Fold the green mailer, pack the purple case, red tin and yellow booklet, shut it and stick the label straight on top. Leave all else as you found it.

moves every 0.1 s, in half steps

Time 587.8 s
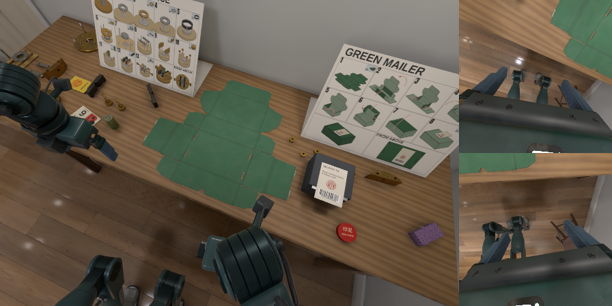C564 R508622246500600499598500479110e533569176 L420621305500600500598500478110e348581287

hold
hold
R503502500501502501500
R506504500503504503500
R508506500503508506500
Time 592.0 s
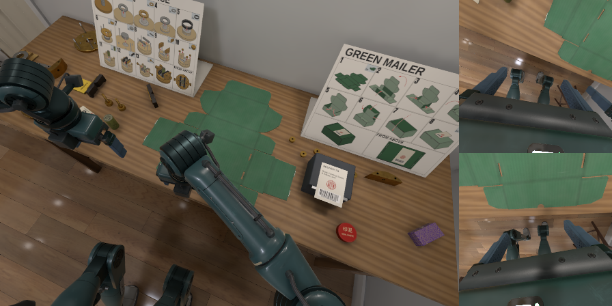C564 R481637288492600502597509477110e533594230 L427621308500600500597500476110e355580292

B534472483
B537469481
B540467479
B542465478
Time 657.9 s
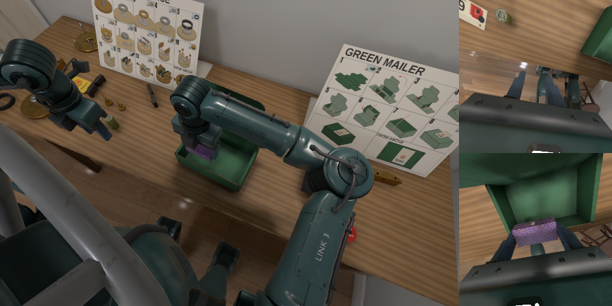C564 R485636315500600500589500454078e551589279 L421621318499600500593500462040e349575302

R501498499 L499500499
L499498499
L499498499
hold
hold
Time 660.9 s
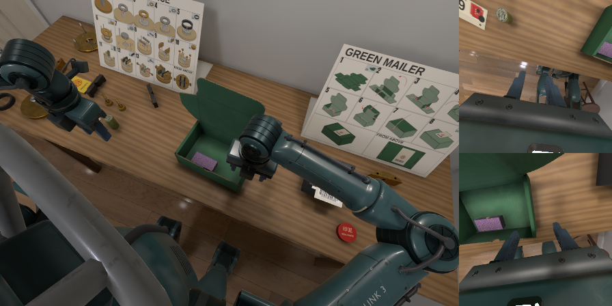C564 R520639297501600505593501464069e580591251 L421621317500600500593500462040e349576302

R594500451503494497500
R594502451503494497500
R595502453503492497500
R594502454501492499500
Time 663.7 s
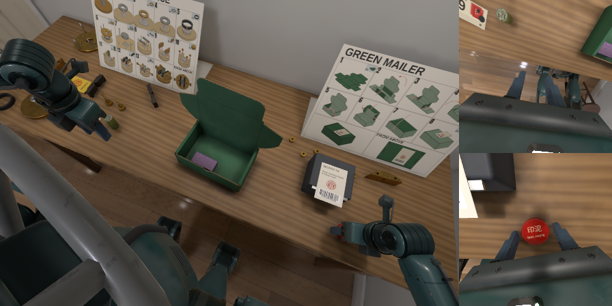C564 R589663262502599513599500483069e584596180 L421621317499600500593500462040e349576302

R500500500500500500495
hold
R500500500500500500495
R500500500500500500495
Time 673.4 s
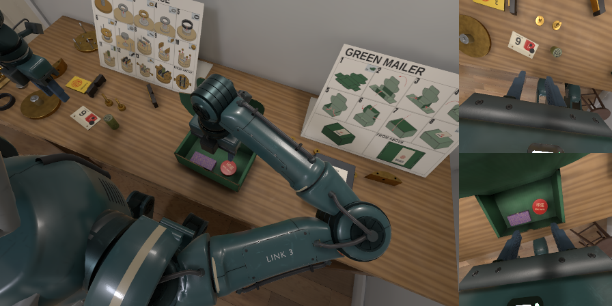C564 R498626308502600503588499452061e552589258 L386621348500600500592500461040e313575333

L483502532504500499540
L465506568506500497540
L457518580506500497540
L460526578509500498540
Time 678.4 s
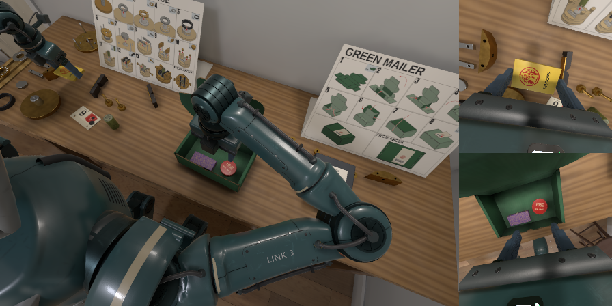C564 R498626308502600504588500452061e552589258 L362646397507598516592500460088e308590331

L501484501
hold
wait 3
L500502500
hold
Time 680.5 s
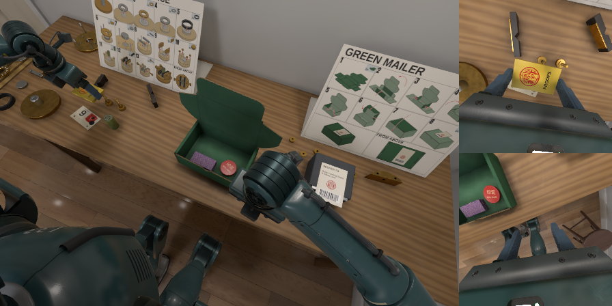C564 R519626272503600503584500446061e570589219 L389642369508598516589500454088e332589308

B486480493
B490486495
B495493498
hold
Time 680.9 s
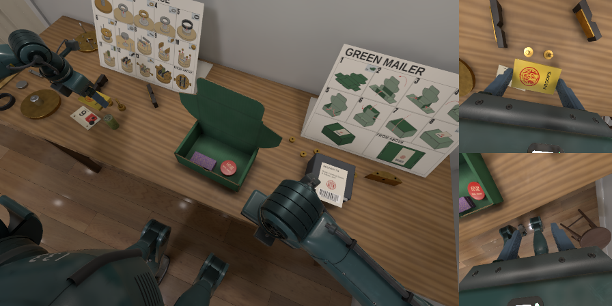C564 R524626263503600504583500445061e573589210 L395642363508598516588500453088e337589302

hold
hold
hold
L540486487
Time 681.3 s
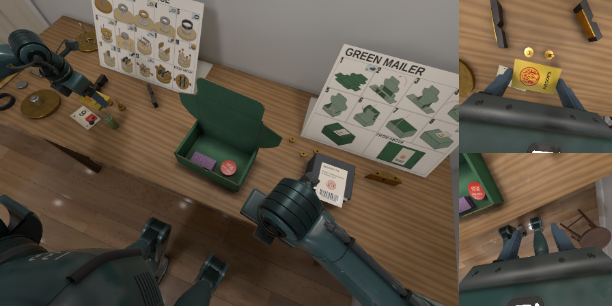C564 R524626264503600503583500445061e573589210 L395642363508598515588500453088e337589302

L582474473
L599476466
L602482466
L600488467e555464539
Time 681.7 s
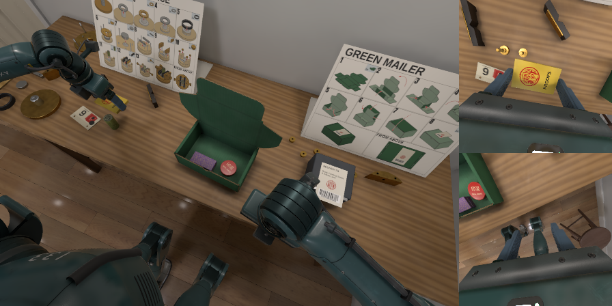C564 R524626264503600503583500445061e573589210 L415637356507599515588501453088e346584310

L600490467e562462538
L600490467e568470538
L602492466e575472537
L602492466e578472531
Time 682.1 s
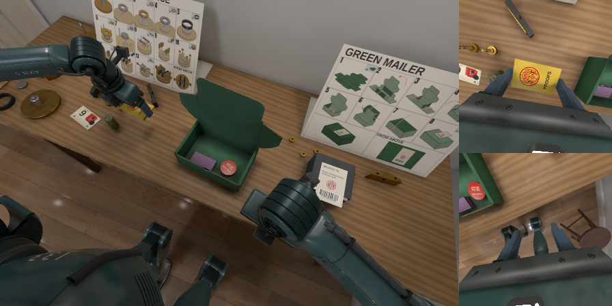C564 R524626264503600503583500445061e573589210 L434635349507599515588501453088e361576318

L602494466e585472527
L600494467
L600494467
L603496467
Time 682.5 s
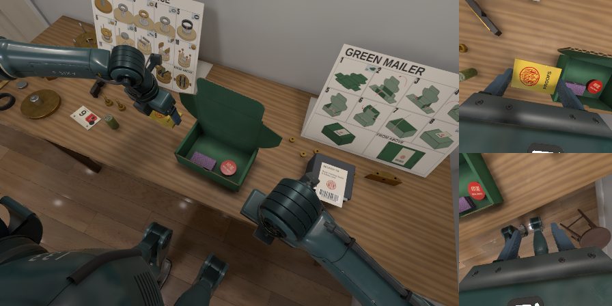C564 R524626264503600503583500445061e573590210 L459634341507599515588501453088e381571323

L603498467
L600500467e593490501
L602502466e598492494
L599510466e595504491
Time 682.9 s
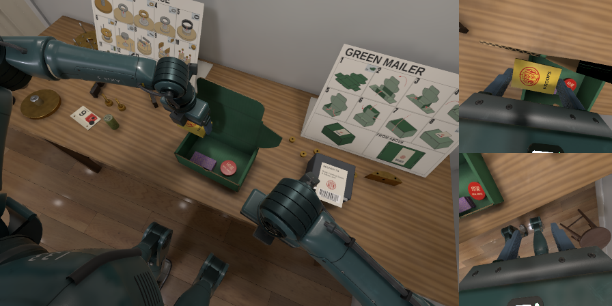C564 R524626264503600503583500445061e573589210 L482634333507599515588501453088e404569324

L589516469e587510488
L553510484e551506491
L517502495
L500500500500502497500
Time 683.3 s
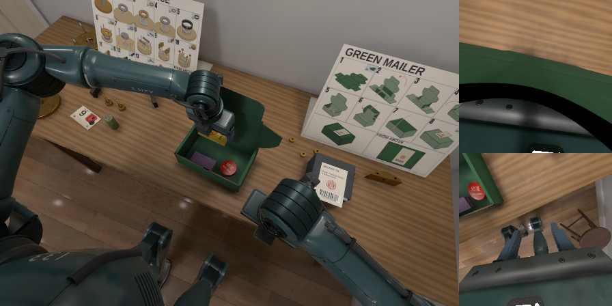C564 R524626264503600503583500445061e573589210 L494636329507599515588501453088e416571322

L499500501
hold
hold
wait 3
L500498500
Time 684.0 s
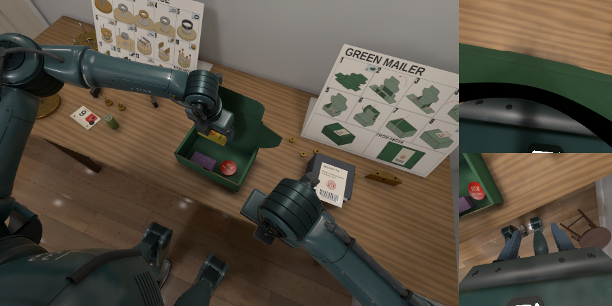C564 R524626264503600503583500445061e573589210 L494636329508599515588500452088e415571322

hold
hold
hold
L497520494500498500500
L495542488
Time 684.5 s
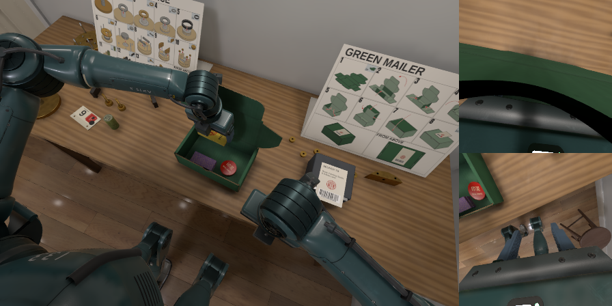C564 R524626264503600503583500445061e573589210 L494636329508598515588500453088e415572322

L495562491
L497576497
L499582499
L500578500
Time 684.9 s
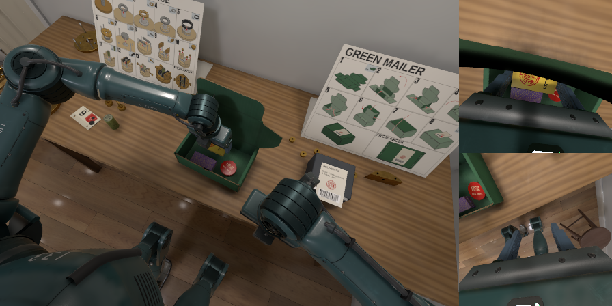C564 R524626264503600503583500445061e573589210 L493651327508599515588500453088e417579324

L500558500
L500534500500500500510
L500514500500500500509e509500498
Le503492497
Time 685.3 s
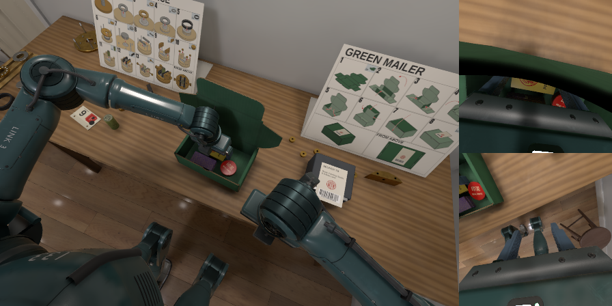C564 R524626264503600503583500445061e573589210 L493662327508599515588500453097e419583324

L500500500
hold
hold
R502468528504482499489 L500470500
R503440560510466499500 L500440500
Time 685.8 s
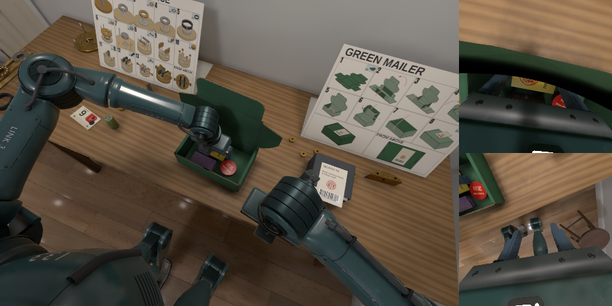C564 R524626265503600504585500447059e573589212 L493662327508599515588500453097e418581324

R504442581511462498500 L500430500
R508458594511460498500 L499428501500502500460
R510472602511460498500 L492416500501514499460
R513480605514460498500 L482402495503528497460
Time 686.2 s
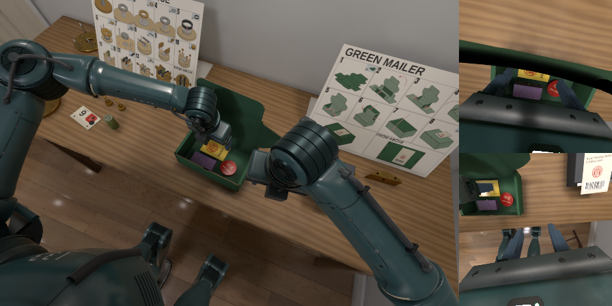C564 R525614283501599512597502474050e569586224 L493646327509598515587500451090e414574323

R516486605514460498500e480498549 L466398496503534497465
R520494604513460496500e480498543 L453406502503534497500
R524500603513460496500e477502546 L443414512503534497500
R526504596511464498500e477506543 L435422524503534497500
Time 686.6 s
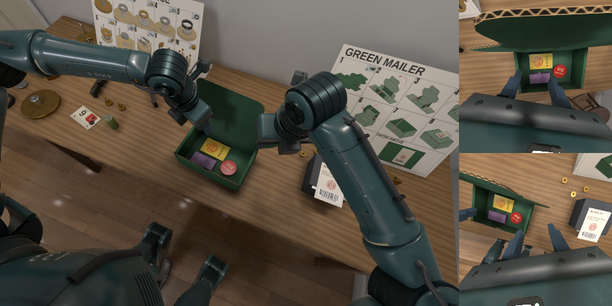C564 R529612307498598521600501505050e564586235 L485624327515598515572499431054e399566323

R518504557509478498500 L436440546503534497500
R509504519 L446456566503534497500
R503502503 L478476585503534497500
L511496588501532499500
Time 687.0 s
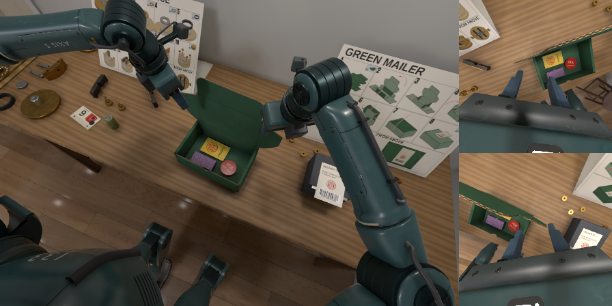C564 R532612317496597525598499519050e563586238 L473611341523597512549499413050e387568323

L516504559503520500500
L506502519
hold
L500500500
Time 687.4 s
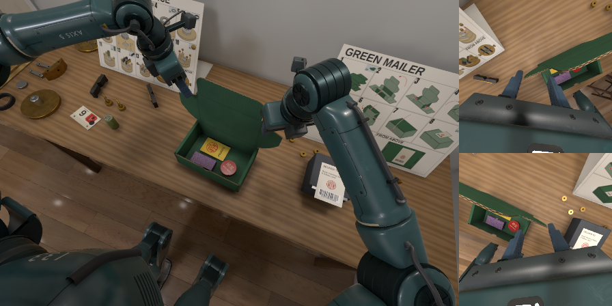C564 R532612317496597525598499519050e563586238 L475611349524597511541500409050e390570324

hold
hold
hold
L503500500
hold
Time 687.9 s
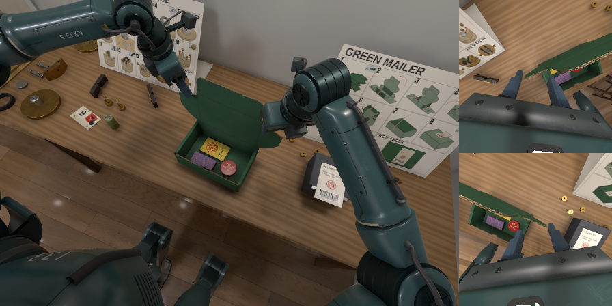C564 R532612317496597525598499518050e563586238 L475611349524597511541500409050e390570324

hold
hold
R501528507 L499530496e496504501
R504556513500500500484 L500558492500500500483
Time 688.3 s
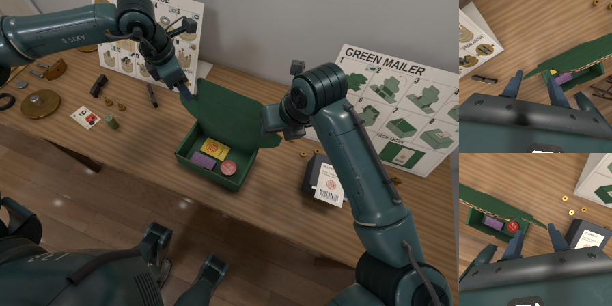C564 R532615317496597525598499518050e563587238 L475614349524597511541500409050e390570324

R504562510 L500562494
R500552503499500501471 L499552496499500501471
R493530493497500500500 L498530491498500504500
R489512485493500498483 L496510484497500506483
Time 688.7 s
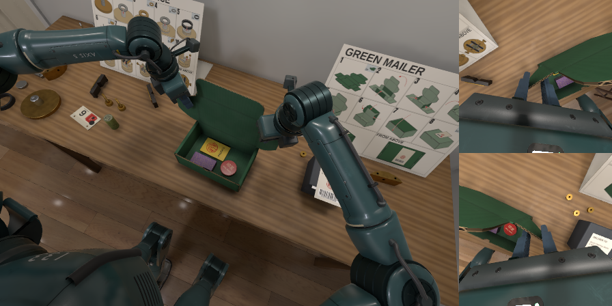C564 R532625317496597524598500519019e563592238 L474624347522597510541500409020e389574326

R488506484490500498500 L495502480495500507500
R487504482490500498495 L495502477495500510496
R480502481490500498500 L497500470497500508500
R480500481492500497493 L498500469497500508493
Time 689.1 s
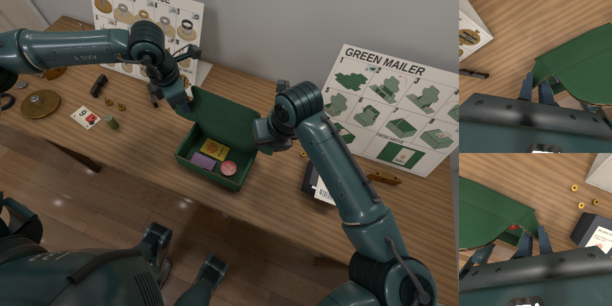C564 R528626313497599517598500519010e563592239 L473625341516599507541500409010e390573325

R485498487496500498493 L498498480497500506487
hold
hold
hold
hold
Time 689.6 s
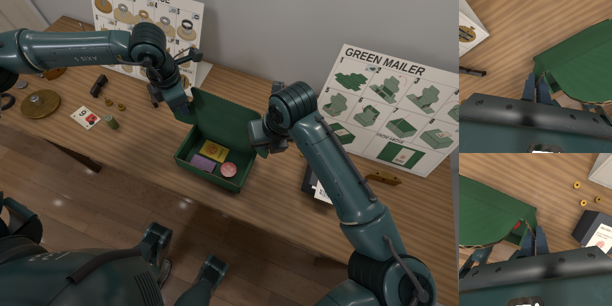C564 R527626312498599515598499519005e562592240 L473624339515599506540499408006e391573325

R501498499499502501490
hold
R504498499501506501500 L497502503503494500500
R497498500501526501500 L500502497503474500500
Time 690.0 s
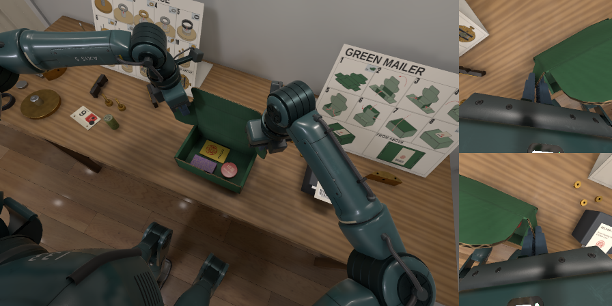C564 R526626312498599515598499519002e562592240 L474624339515599506541499409005e391572325

R489498500500546503500e496490504 L505500490501454501500e510480493
R486498499500554503500e493488510 L509500489501446501500
R484498501501554501500e491490511 L510500488501448501500
R481498504500550500500 L512502489501450501500
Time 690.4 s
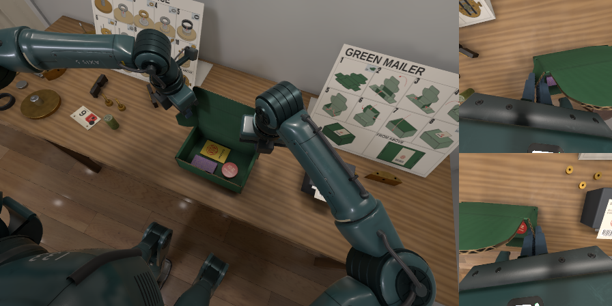C564 R524626312503599516598500482002e561590242 L475624336512599510571498430005e394569324

R481498506499546501500 L513502491501454504500
R484498506500542503500 L516500491501458504500
R483500505503538500500 L515502489506462503500
R480506494516520494500 L505510482517478498500
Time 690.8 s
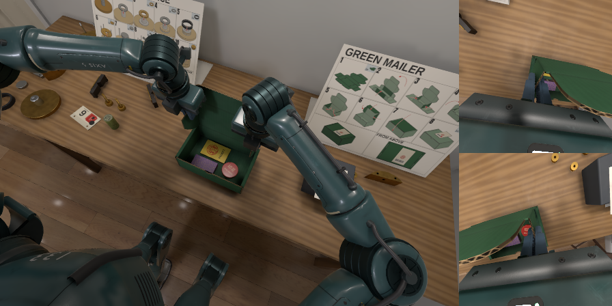C564 R521626313508599514586500450002e558589245 L478624335510599514591497458005e397567323

R479514484529504484500 L497518476530494491500
R481518479535498482500 L491522473537502490500e483476491
R484522480533496480500 L491524473537504490500
R485524481533496480500 L494526476536502491500
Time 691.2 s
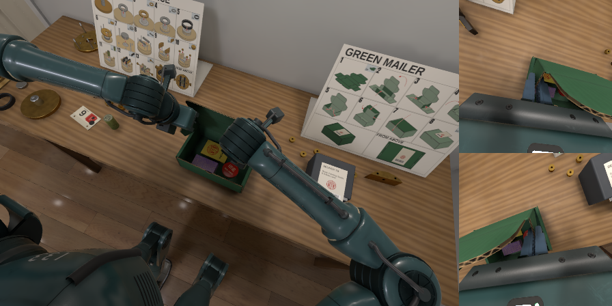C564 R518629309521590538585503447002e563591239 L475628330521590538592495461005e391563322

R485526481533498480500 L494528476536502491500
R485528484532498481500 L494532479536502491500
R486530485531496480500 L494534481536502491500
R489530485528492474500 L491536487537506496500
